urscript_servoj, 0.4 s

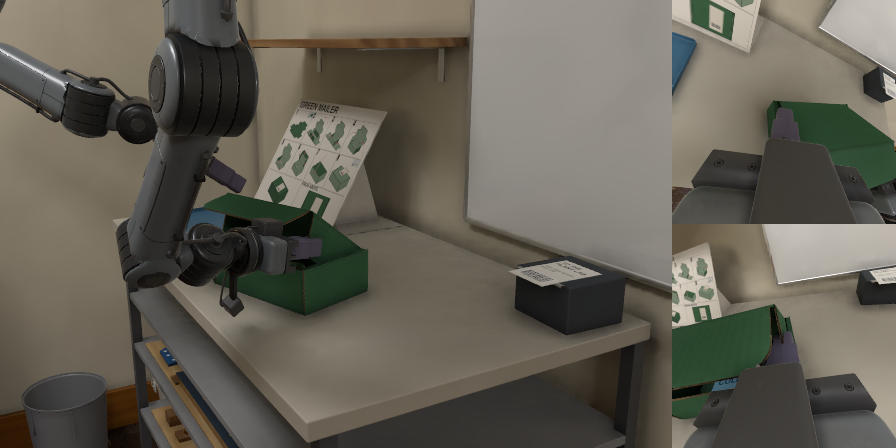R joints -9 21 -82 69 76 8 43, 274 -124 104, 98 13 -16, 13 -99 -4, 2. L joints -29 32 -50 115 39 -21 26, 282 119 167, 78 -20 -60, -7 -97 22, 0. Torso joints 707. Base. Camera -342 -995 422, 59 77 -25, 79 -61 -1
servoj([-0.1599, 0.3690, -1.4229, 1.1981, 1.3300, 0.1405, 0.7465]) # right
rq_move(250) # right
servoj([-0.5000, 0.5626, -0.8791, 2.0011, 0.6821, -0.3663, 0.4460]) # left
rq_move(255) # left
set_torso([0.707])
set_base([0.000, 0.000, 0.0000])

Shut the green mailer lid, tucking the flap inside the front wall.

servoj([-0.1606, 0.3678, -1.4220, 1.1949, 1.3328, 0.1455, 0.7524]) # right
rq_move(255) # right
servoj([-0.3338, 0.5151, -0.8017, 2.0308, 0.2900, -0.7619, 0.7430]) # left
set_base([0.000, 0.000, -0.0001])
